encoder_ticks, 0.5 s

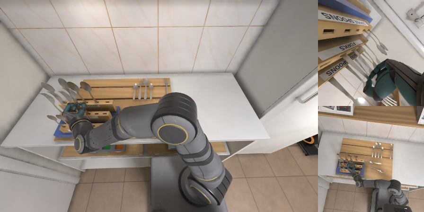R joints -46 28 33 107 45 -59 -133, 357 486 182, 100 0 -2, 0 100 -1, 0, tips 15 30 90, 16 47 91, 5 37 55. Torso joints 451. Base. Head -2 53. Camera 13 157 595, 60 -2 -80, -3 -100 0
1526,2361,2419,3264,2557,1373,530,0,15,30,90,16,47,91,5,37,55,451,0,0,2048,2026,2652

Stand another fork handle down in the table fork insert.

1506,2426,2398,3272,2500,1312,573,0,16,33,89,16,44,90,5,37,55,451,0,0,2048,2026,2652
